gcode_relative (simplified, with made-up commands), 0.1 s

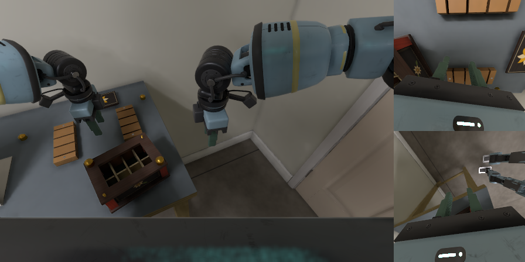R 427 -36 123, -1 0 -100, -98 -18 1, 35. L 508 320 76, 0 0 -100, 98 19 0, 46. Base. Head 0 50. Camera 93 1 541, 64 0 -77, 0 -100 0

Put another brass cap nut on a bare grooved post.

M100 (base) 11.0 -14.8 -2.7
